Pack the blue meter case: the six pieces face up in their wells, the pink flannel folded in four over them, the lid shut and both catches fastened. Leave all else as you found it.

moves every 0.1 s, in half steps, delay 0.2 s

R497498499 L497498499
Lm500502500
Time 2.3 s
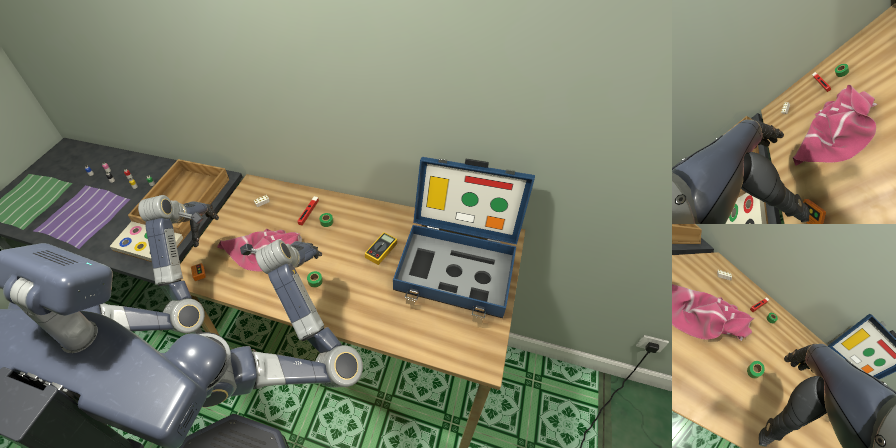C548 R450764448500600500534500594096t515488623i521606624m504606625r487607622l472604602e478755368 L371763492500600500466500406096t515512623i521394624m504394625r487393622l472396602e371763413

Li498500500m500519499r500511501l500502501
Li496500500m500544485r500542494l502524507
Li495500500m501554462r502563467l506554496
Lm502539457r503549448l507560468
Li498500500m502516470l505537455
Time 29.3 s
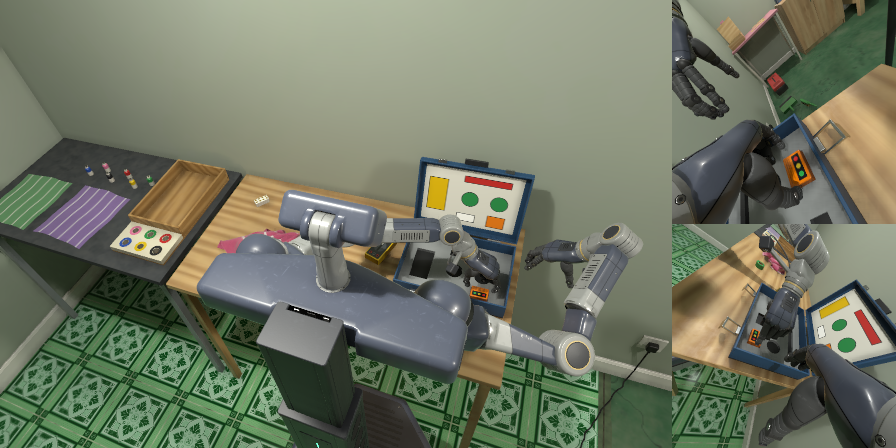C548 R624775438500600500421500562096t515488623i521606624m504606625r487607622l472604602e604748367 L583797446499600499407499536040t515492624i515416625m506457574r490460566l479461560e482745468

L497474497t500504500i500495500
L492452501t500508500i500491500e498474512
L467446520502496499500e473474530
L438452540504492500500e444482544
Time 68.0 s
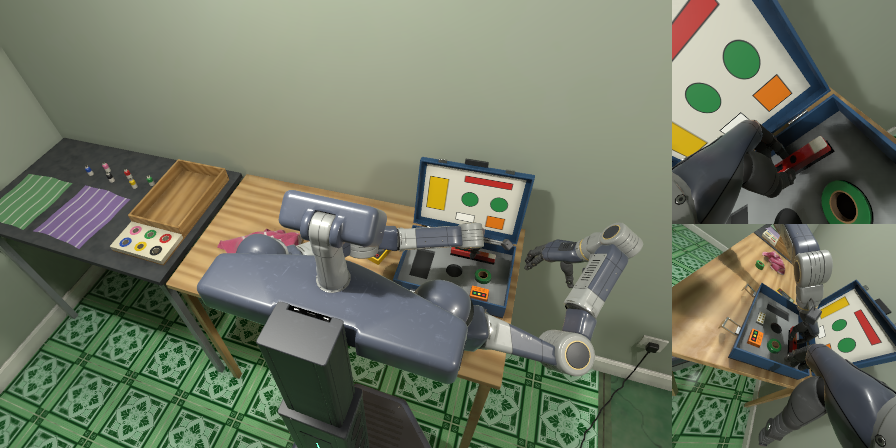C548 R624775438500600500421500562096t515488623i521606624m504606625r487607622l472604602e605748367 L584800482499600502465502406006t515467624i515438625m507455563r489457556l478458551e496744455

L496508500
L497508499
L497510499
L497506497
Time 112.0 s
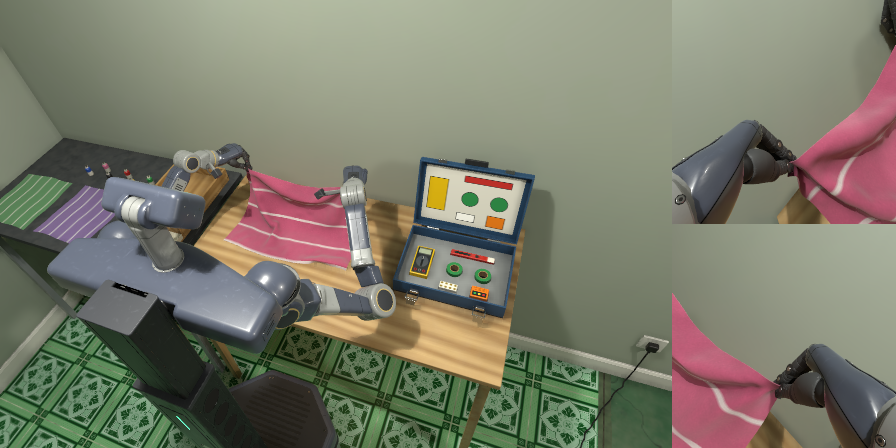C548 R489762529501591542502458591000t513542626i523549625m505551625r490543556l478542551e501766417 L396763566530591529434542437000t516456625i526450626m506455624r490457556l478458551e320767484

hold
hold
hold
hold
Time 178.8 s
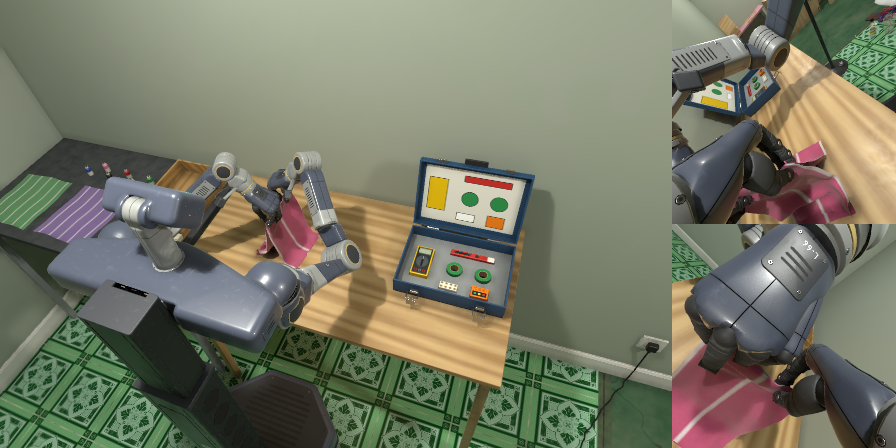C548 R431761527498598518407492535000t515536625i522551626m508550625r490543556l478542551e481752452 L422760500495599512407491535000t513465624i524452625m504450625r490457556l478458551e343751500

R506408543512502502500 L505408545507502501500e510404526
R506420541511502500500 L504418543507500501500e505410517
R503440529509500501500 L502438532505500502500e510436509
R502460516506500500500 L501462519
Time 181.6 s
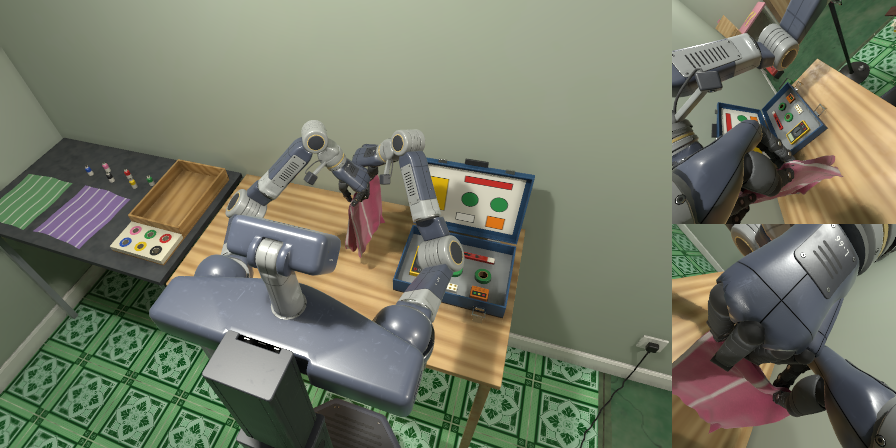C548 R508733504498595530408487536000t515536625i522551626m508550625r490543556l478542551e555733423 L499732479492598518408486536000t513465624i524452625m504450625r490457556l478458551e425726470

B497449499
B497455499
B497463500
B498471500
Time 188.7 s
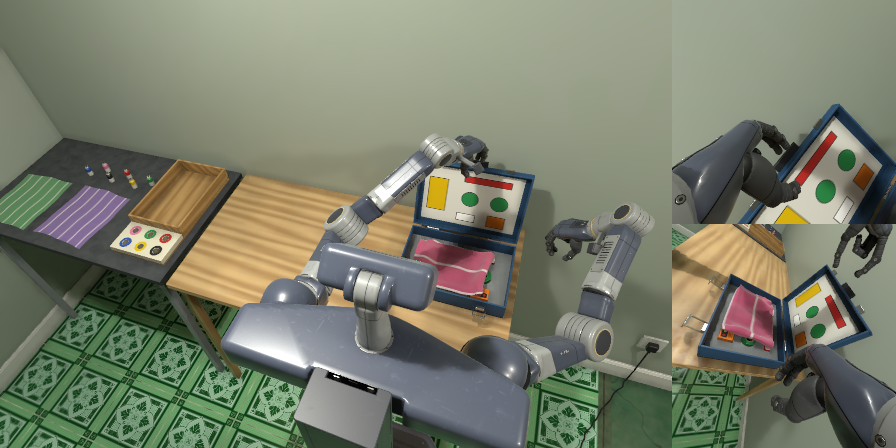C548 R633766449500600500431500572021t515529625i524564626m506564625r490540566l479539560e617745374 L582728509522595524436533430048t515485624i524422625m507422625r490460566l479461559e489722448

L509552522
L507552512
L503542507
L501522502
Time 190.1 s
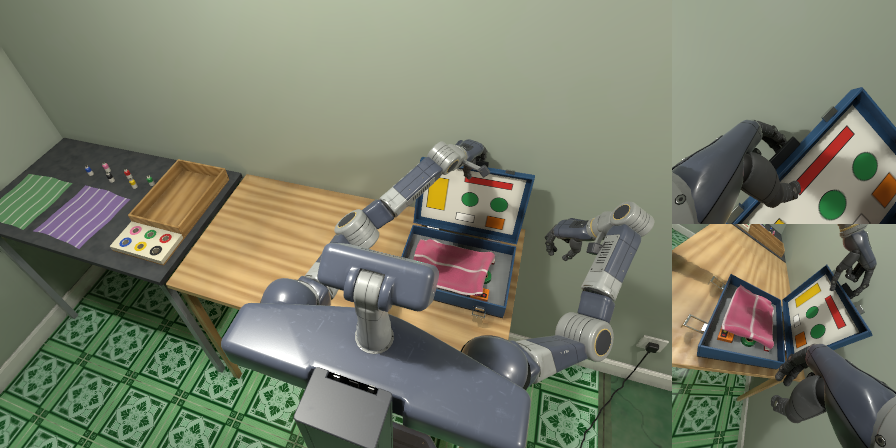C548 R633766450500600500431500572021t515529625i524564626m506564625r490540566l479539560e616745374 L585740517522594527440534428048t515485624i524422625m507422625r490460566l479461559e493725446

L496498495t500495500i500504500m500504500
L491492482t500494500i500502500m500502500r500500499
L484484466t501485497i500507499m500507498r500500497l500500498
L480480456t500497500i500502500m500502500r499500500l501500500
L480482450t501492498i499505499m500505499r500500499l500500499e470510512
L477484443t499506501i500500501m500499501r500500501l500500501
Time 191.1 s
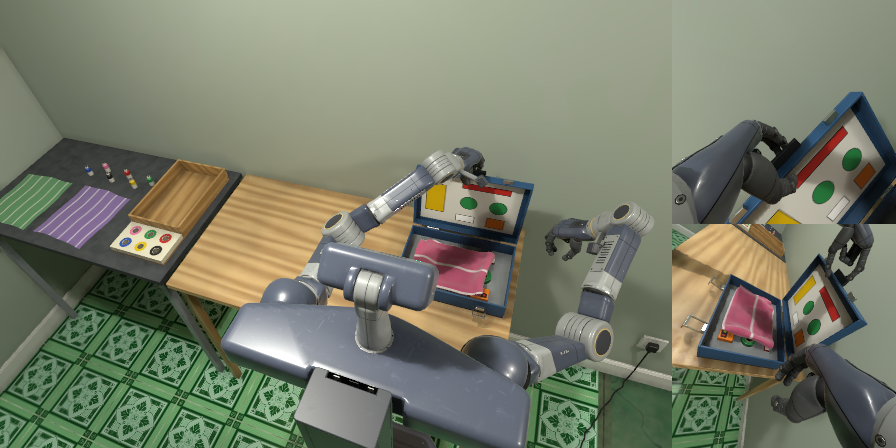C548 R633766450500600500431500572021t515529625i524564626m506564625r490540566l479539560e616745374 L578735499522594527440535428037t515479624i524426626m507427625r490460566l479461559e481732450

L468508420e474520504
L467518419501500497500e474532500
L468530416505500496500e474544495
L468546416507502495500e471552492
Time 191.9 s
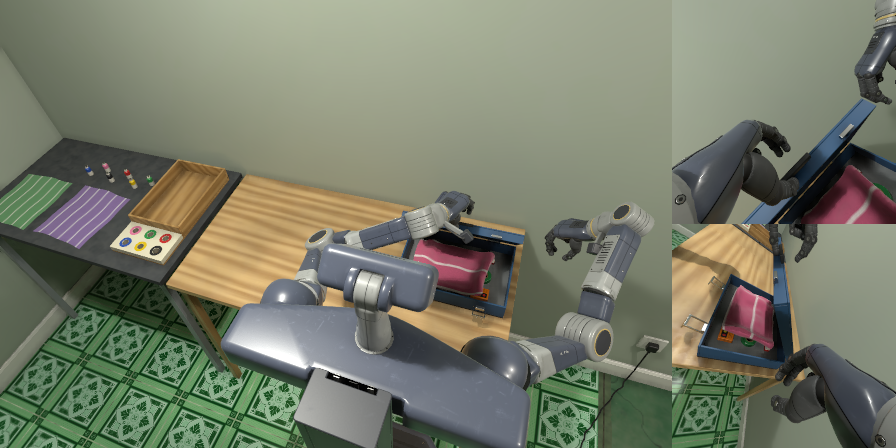C548 R633766450500600500431500572021t515529625i524564626m506564625r490540566l479539560e616745374 L565747464528590533442543431039t515481624i524427625m507426625r490460566l479461559e467752448

L474592441510504492500t500499500e449570460
L477594449508504493500e446570453
L481594458508504493500e447564448
L485580469509504494500t500498500
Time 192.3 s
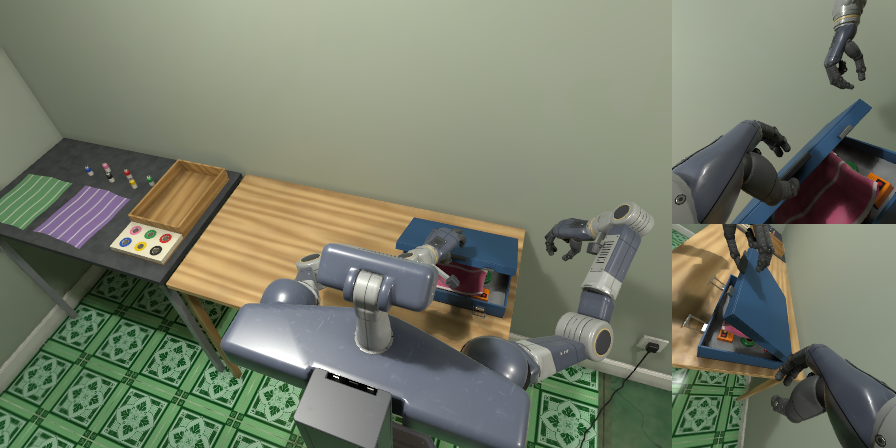C548 R633766450500600500431500572021t515529625i524564626m506564625r490540566l479539560e616745374 L559766450535585539443552437039t515481624i524427625m507426625r490460566l479461559e456768439

L490566480507504495500
L493552488503504497500
L494538491503502497500t500498500
L496528495
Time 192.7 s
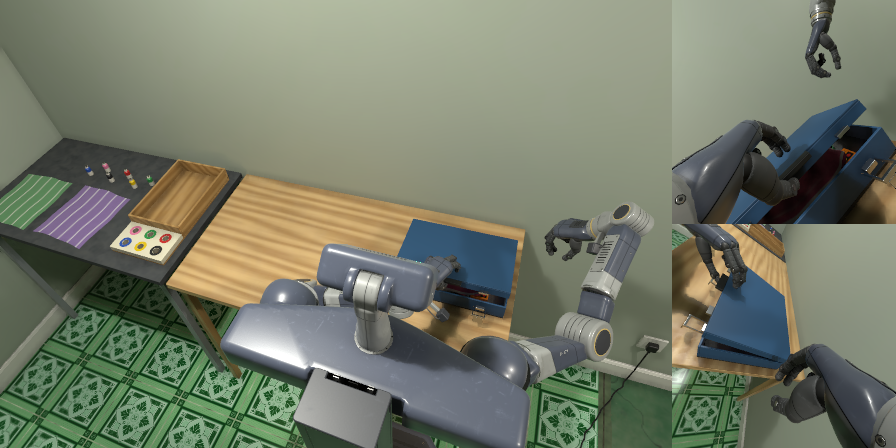C548 R633766450500600500431500572021t515529625i524564626m506564625r490540566l479539560e616745374 L557783444540581542444558441039t515481624i524427625m507426625r490460566l479461559e447777429

L497520497502502499500
L497512497
L496508500e496498502
L497508499499500498500e497498503
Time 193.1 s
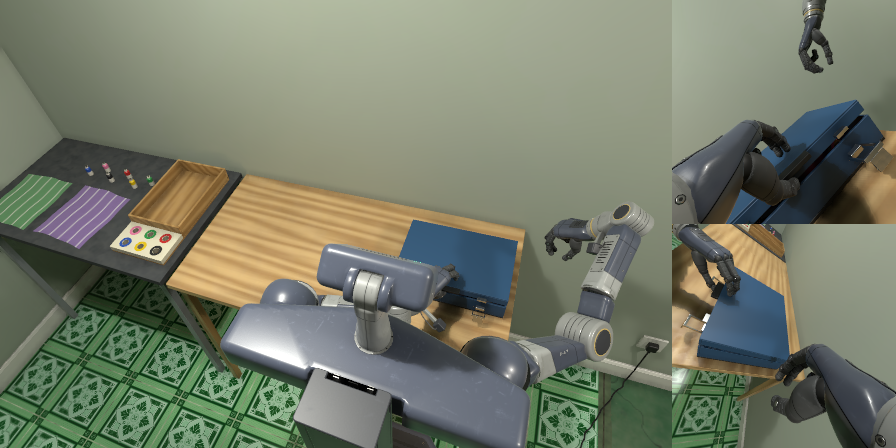C548 R633766450500600500431500572021t515529625i524564626m506564625r490540566l479539560e616745374 L557788443542580543444560443039t515481625i524427625m507426625r490460566l479461559e445779427

L497506499t500498500
L497504499502500499500
L497506499t500497500
hold
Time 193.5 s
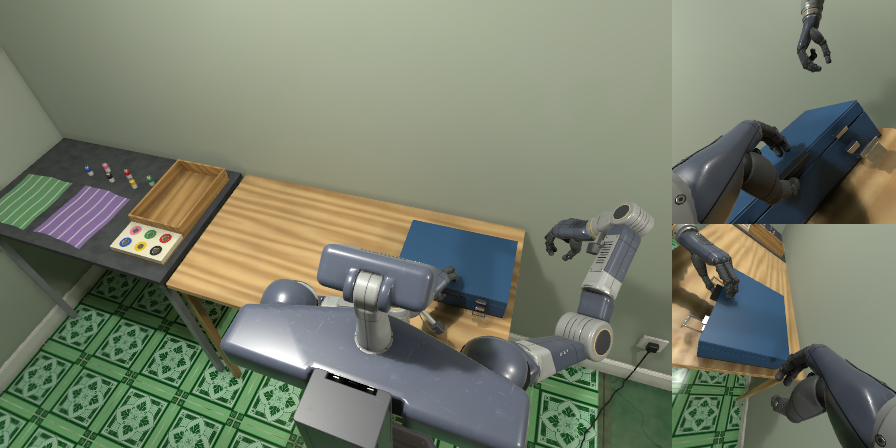C548 R633766450500600500431500572021t515529625i524564626m506564625r490540566l479539560e616745374 L556790443543580543444560443039t515481625i524427625m507426625r490460566l479461559e444779427

hold
Lt499500499
hold
Lt499501500
hold
Lt500501500
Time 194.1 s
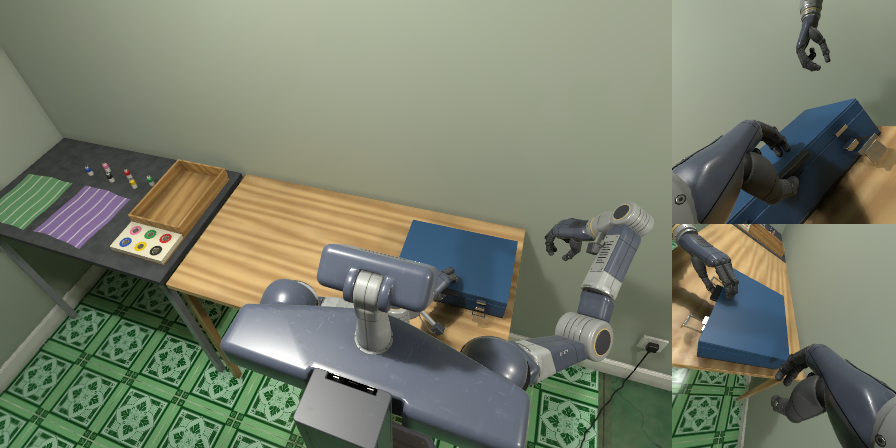C548 R633766450500600500431500572021t515529625i524564626m506564625r490540566l479539560e616745374 L556791443543579543444561443038t515480624i524427625m507426625r490460566l479461559e444779426

L500498500
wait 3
L487500479t500502500i500497500m500497500
L483502457500502500500
L497504439507512501500
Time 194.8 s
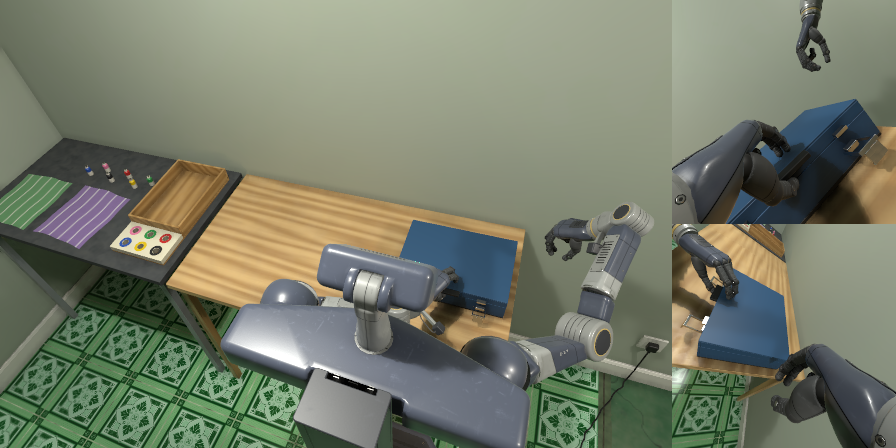C548 R633766450500600500431500572021t515529625i524564626m506564625r490540566l479539560e616745374 L557791443543579543444561443039t515480624i524427625m507426625r490460566l479461559e444780426

L517510430513526505500e509492511
L540516430519538510500e523480530
L555520434524546512500e537474539
L562520434524550512500e544470540
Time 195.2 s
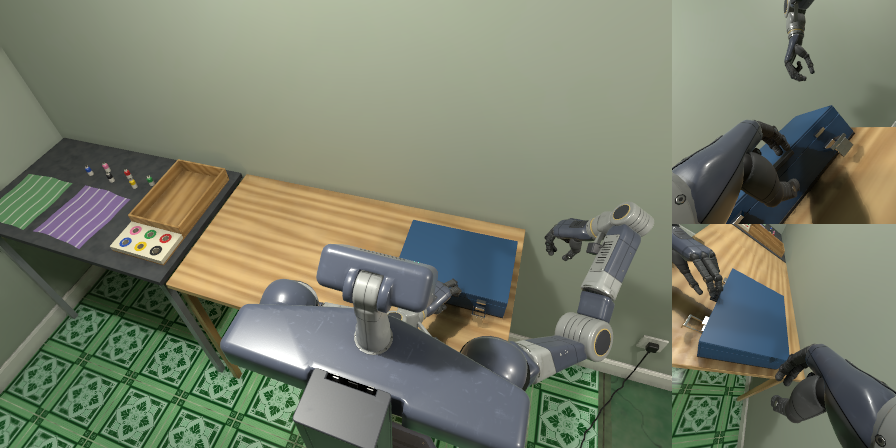C548 R633766449500600500431500572021t515529625i524564626m506564625r490540566l479539560e616744374 L558793430546578542436562456044t514482624i524424625m507423625r490460566l479461559e446779427

L561518436523550510500e551466540
L556520447522546511500e552462537
L550526464519540510500e550464532
L537528491510524504500
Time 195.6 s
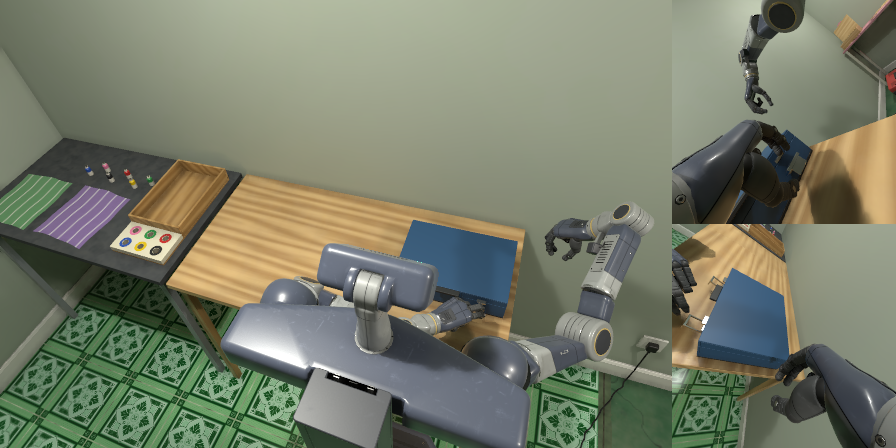C548 R633766450500600500431500572021t515529625i524564626m506564625r490540566l479539560e616744374 L572797416554575538421561494044t514482624i524424625m507423625r490460566l479461559e457772436

L520524511
L507514512500502500500
hold
hold
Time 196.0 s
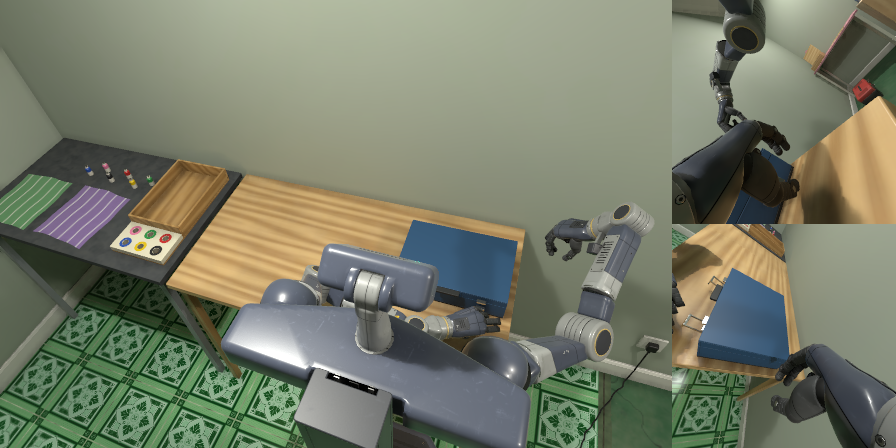C548 R633766450500600500431500572021t515529625i524564626m506564625r490540566l479539560e616745374 L580803414557574535419557510044t514482624i524424625m507423625r490460566l479461559e461770437

hold
L505500517
L510500530
L507488523
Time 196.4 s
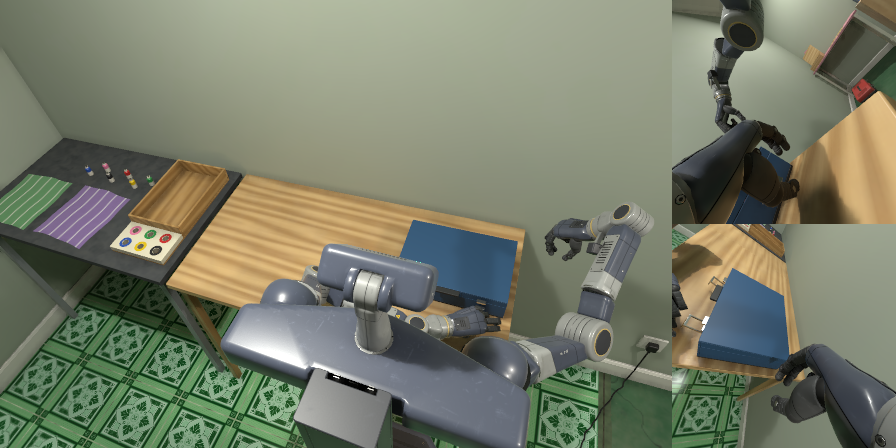C548 R633766450500600500431500572021t515529625i524564626m506564625r490540566l479539560e616745374 L580804416557574535419557510044t515482624i524424625m507423625r490460566l479461559e461769437

L500472506
L497462499e508474519
L498460501e508470520
L500460506e508470520
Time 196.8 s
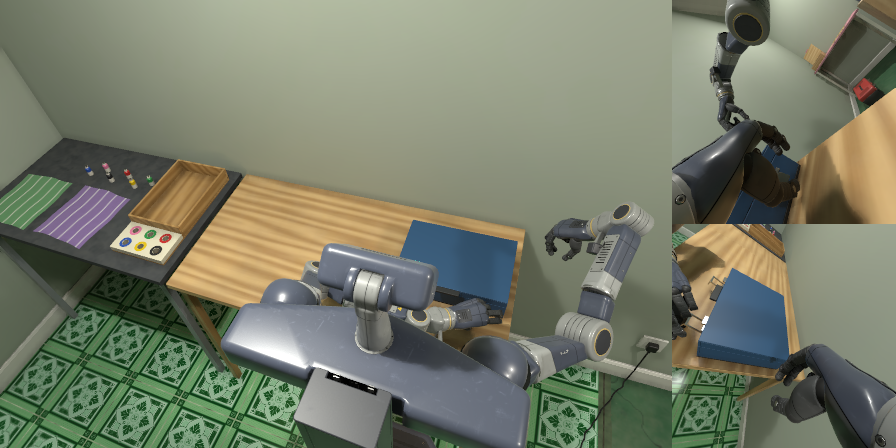C548 R633766450500600500431500572021t515529625i524564626m506564625r490540566l479539560e616745374 L582799419557574535419557510044t515482624i524424625m507423625r490460566l479461559e462766440

L503462512e508470519
L504468516e507472517
L505472517t500501500e504474516
L502484510t500501501e504484509
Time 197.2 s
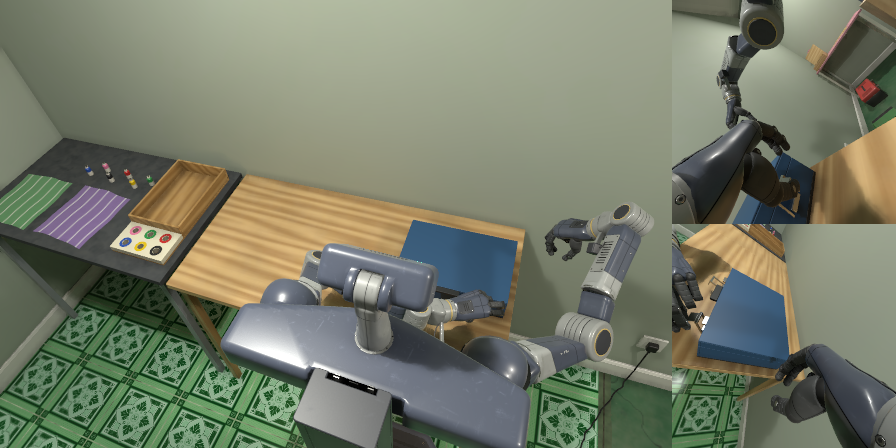C548 R633766450500600500431500572021t515529625i524564626m506564625r490540566l479539560e616744374 L583791422557574535419557510044t515482624i524424625m507423625r490460566l479461559e463759444

Le502494504
L497498499
Lt500499499
L494498496t500499499
L482498482
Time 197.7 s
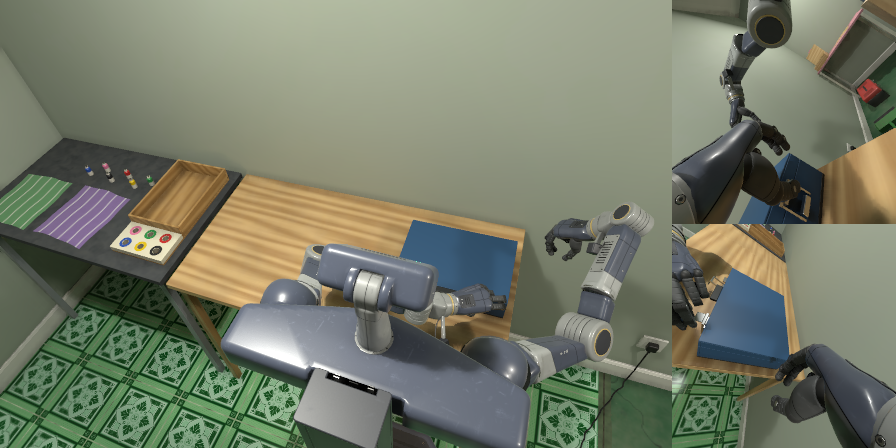C548 R633766450500600500431500572021t515529625i524564626m506564625r490540566l479539560e616745374 L583789423557574535419557510045t515484625i524424625m507423625r490460566l479461559e464757446

L463500468
L430508477e441516494
L401516495e402510492
L385520514e375504484
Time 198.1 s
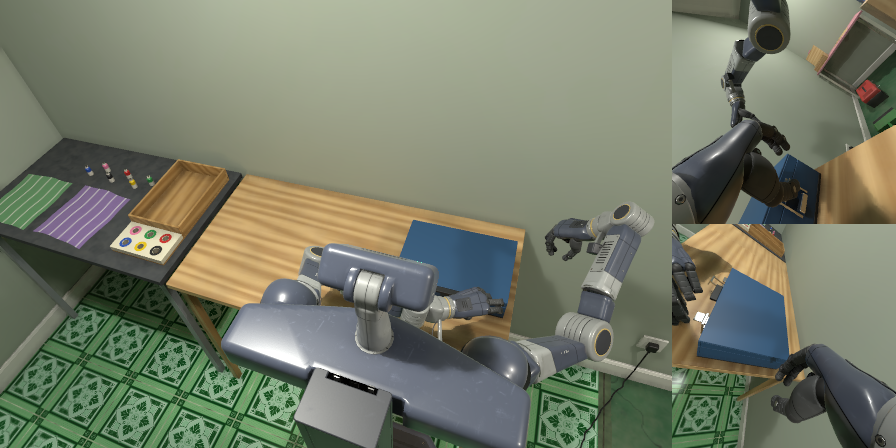C548 R633766450500600500431500572021t515529625i524564626m506564625r490540566l479539560e616745374 L578789419557574535419557511044t515483624i524424625m507423625r490460566l479461559e457760445

L381524525e361496470
L380526529e354488454
L383526530e356486433
L397528533e373494416
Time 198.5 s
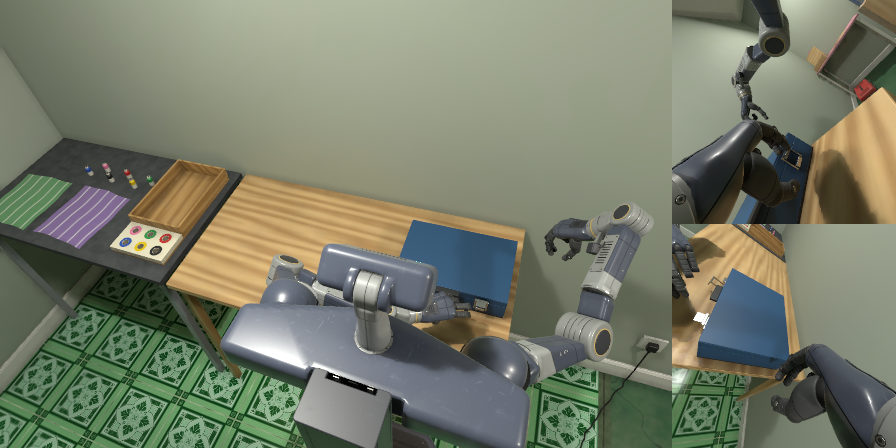C548 R633766450500600500431500572021t515529625i524564626m506564625r490540566l479539560e616744374 L553794422557574535419558510044t515483624i524424625m507423625r490460566l479461559e427760437

L417532534e400508403
L451534533e446522420
L484534530e486528454
L499520520e502516484
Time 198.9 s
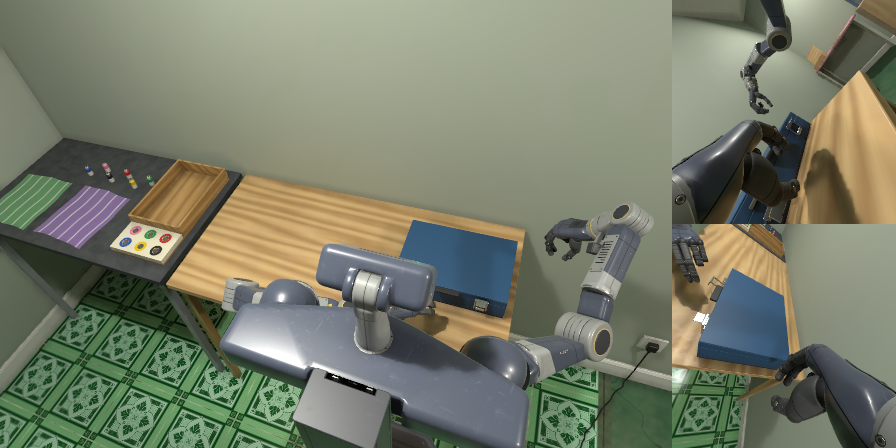C548 R633766450500600500431500572021t515529625i524564626m506564625r490540566l479539560e616744374 L533800429557574536419558510044t515483624i524424625m507423625r490460566l479461559e406762418

Le502502499
L498500501
hold
L499500503
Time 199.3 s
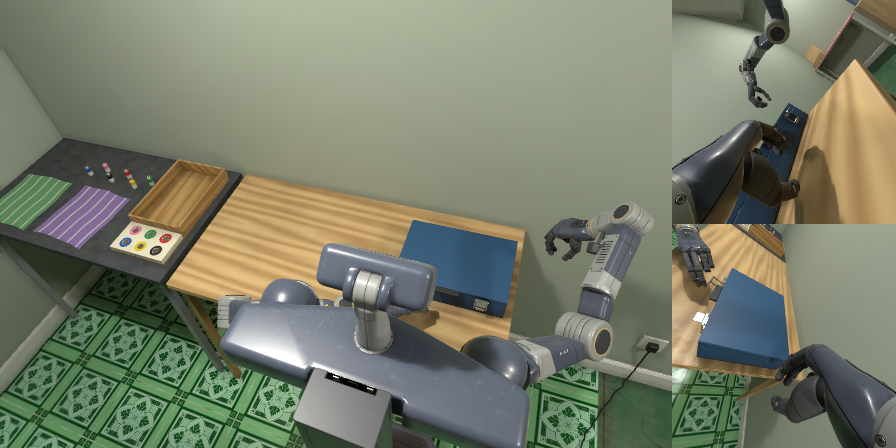C548 R633766450500600500431500572021t515529625i524564626m506564625r490540566l479539560e616744374 L533803433557574535419557510044t515483624i524424625m507423625r490460566l479461559e406765415

L505502517
L512500530
L508488520
L500472506e502468536
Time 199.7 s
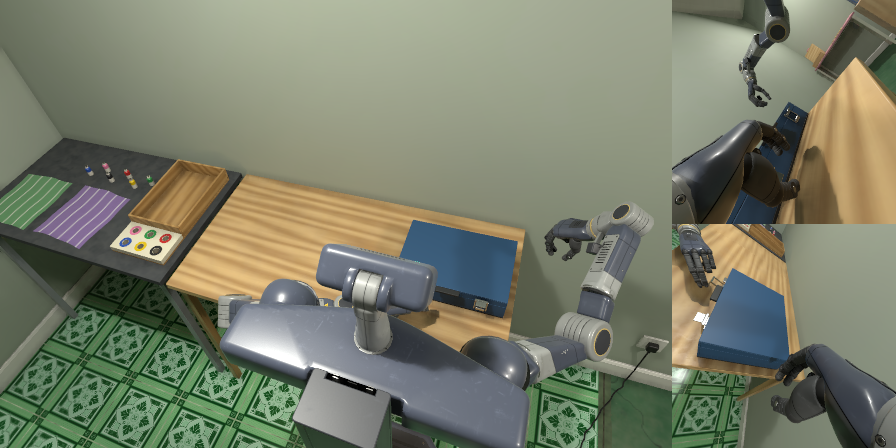C548 R633766450500600500431500572021t515529625i524564626m506564625r490540566l479539560e616744374 L533804436557574535419557510044t515483624i524424625m507423625r490460566l479461559e407765417

L497462499e500458541
L499460498e502454542
L502462504e506456541
L505464511e508460536
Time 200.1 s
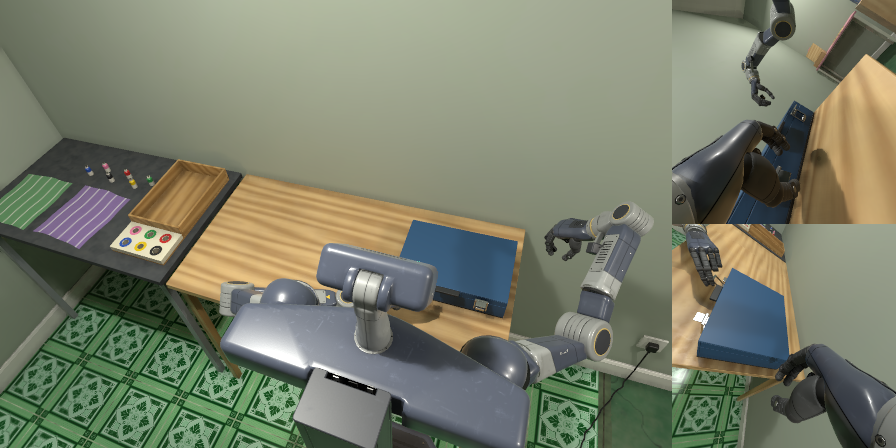C548 R633766450500600500431500572021t515529625i524564626m506564625r490540566l479539560e616744374 L534798438557574535419557510044t515483624i524424625m507423625r490460566l479461559e408756426

L507468517e510466530
L507472517t500500501e508470525
L504484509e506482515
Le502496504
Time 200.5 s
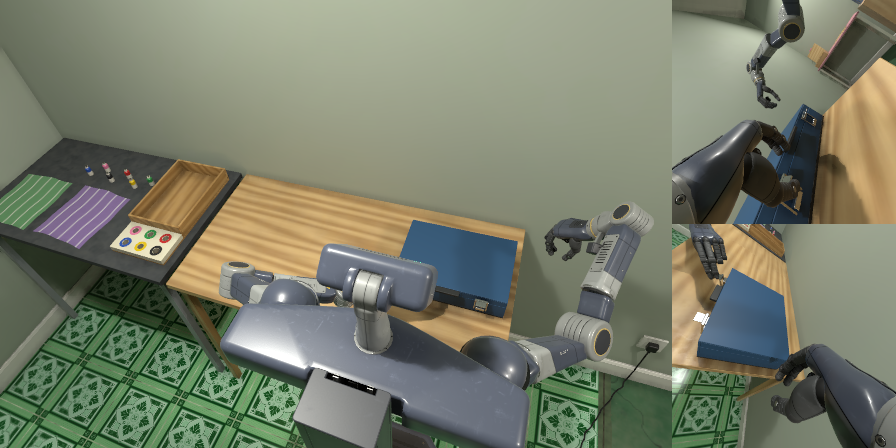C548 R633766450500600500431500572021t515529625i524564626m506564625r490540566l479539560e616744374 L535790441557574535419557510044t515483624i524424625m507423625r490460566l479461559e410748433

hold
Lt500500499
hold
hold
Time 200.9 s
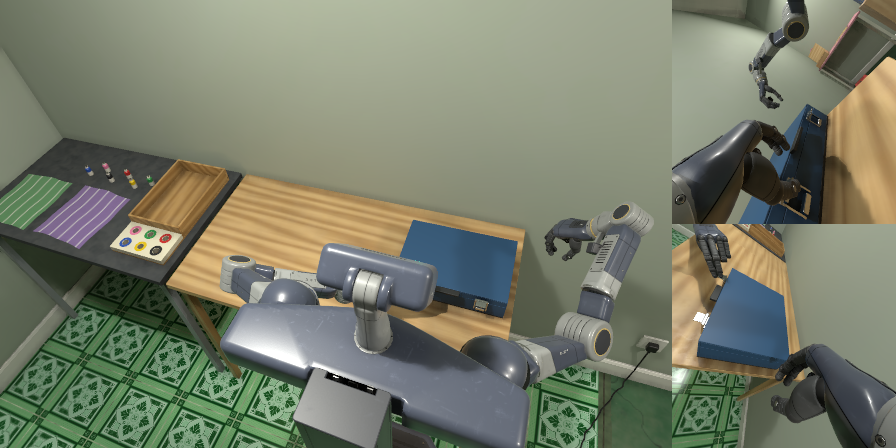C548 R633766450500600500431500572021t515529625i524564626m506564625r490540566l479539560e616744374 L536789442557574535419557510044t515483625i524424625m507423625r490460566l479461559e410747433

hold
L497500499
hold
L499500498
hold
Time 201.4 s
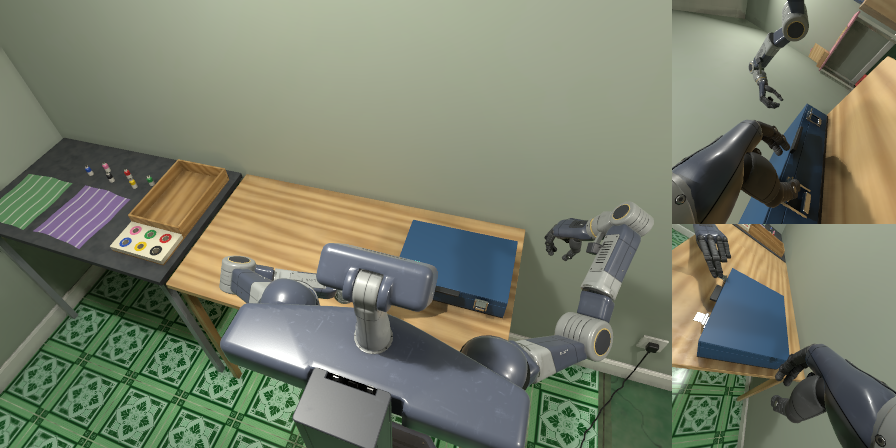C548 R633766450500600500431500572021t515529625i524564626m506564625r490540566l479539560e616744374 L536789442557574535419557510045t515483624i524424625m507423625r490460566l479461559e410747433

hold
L482498488500496496500
L465494478501490491500e457538438
L450472477500486485500e445536412
L442450485500482483500e438530391
L439436493499480481500e443524376
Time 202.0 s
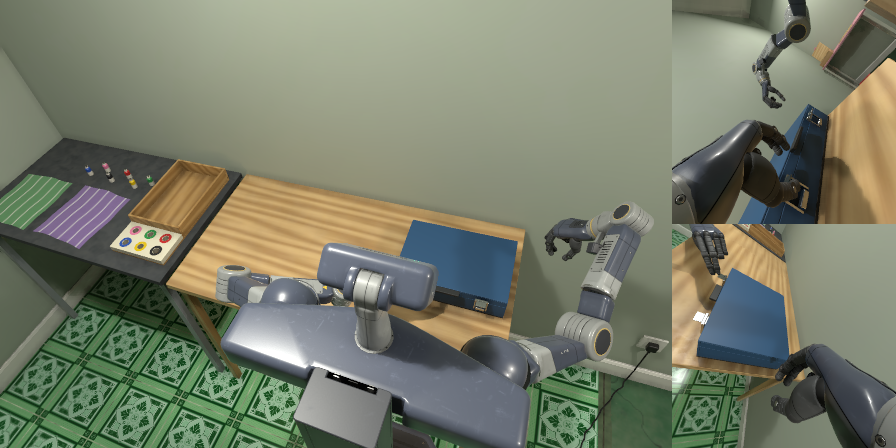C548 R633766450500600500431500572021t515529625i524564626m506564625r490540566l479539560e616745374 L531788439559571538421561507045t515483624i524424625m507423625r490460566l479461559e402753421

L440428496501480480500e455518369
L445434498500482483500e472514378
L454444499498484486500
L470462499500490489500
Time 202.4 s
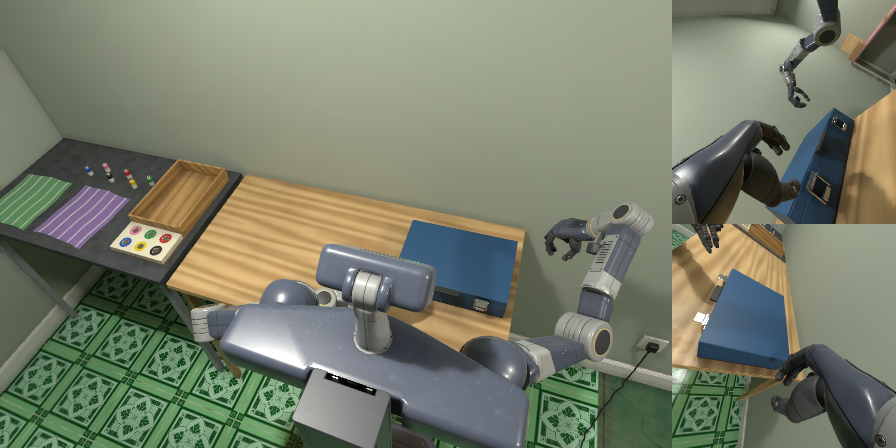C548 R633766450500600500431500572021t515529625i524564626m506564625r490540566l479539560e616744374 L518773438562563548431572495045t515483624i524424625m507423625r490460566l479461559e392758392

L480478499500494496500e494492470
L487486499501496497500e487478501
L493492499e491486506
L497498499499500498500e497498503
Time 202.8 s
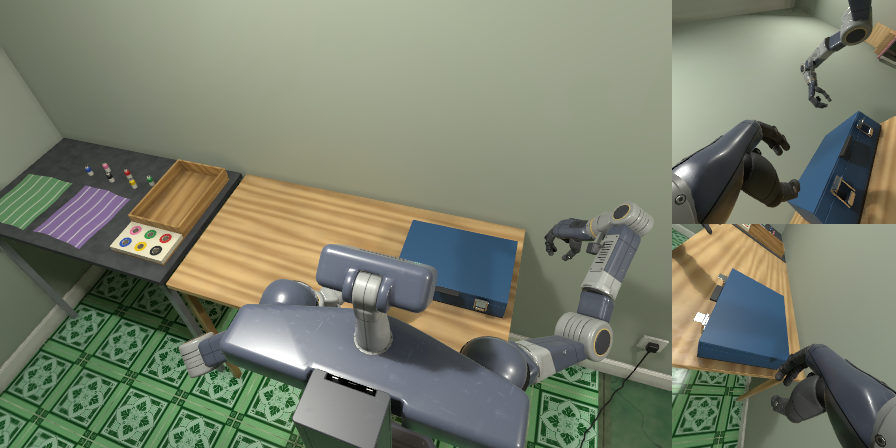C548 R633766450500600500431500572021t515529625i524564626m506564625r490540566l479539560e616744374 L512766438562559552436576490045t515483624i524424625m507423625r490460566l479461559e390757382

L497498499
hold
hold
hold
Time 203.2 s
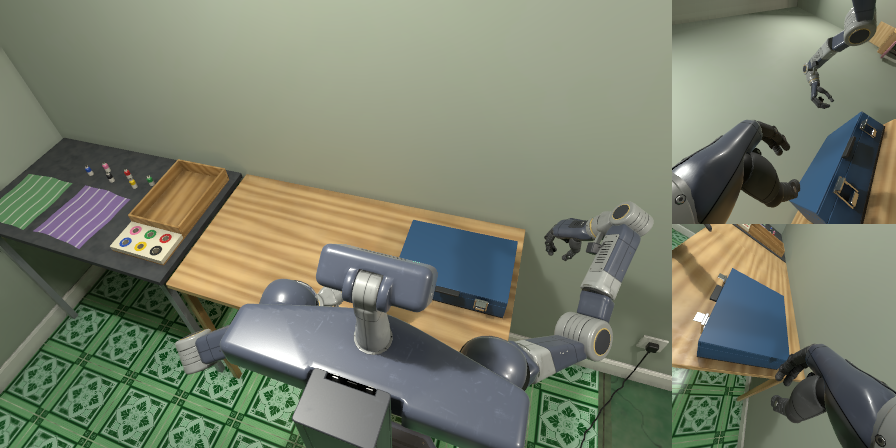C548 R633766450500600500431500572021t515529625i524564626m506564625r490540566l479539560e616744374 L511765438562558552437577490045t515483624i524424625m507423625r490460566l479461559e390756382

hold
hold
hold
hold
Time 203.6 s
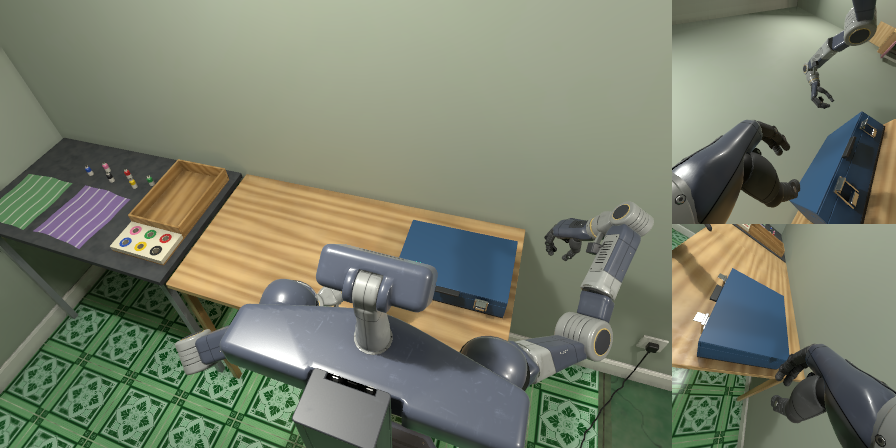C548 R633766450500600500431500572021t515529625i524564626m506564625r490540566l479539560e616744374 L511765438562558552437577490045t515483624i524424625m507423625r490460566l479461559e390756382

hold
hold
hold
hold
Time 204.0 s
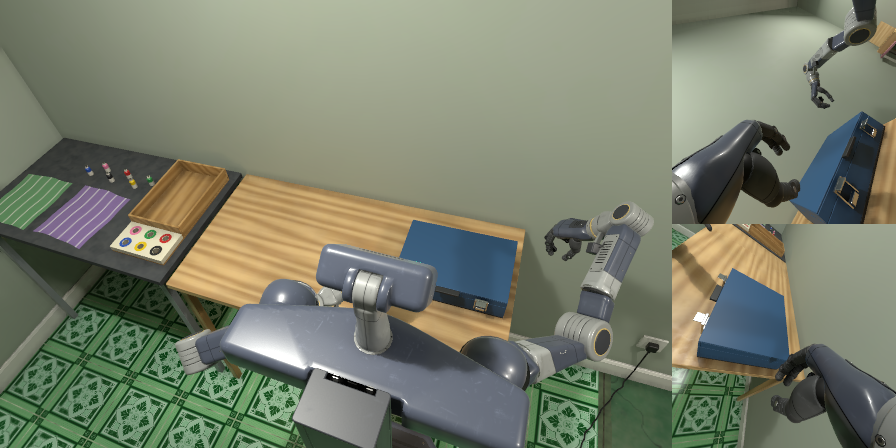C548 R633766450500600500431500572021t515529625i524564626m506564625r490540566l479539560e616744374 L511765438562558552437577490045t515483624i524424625m507423625r490460566l479461559e390756382

done
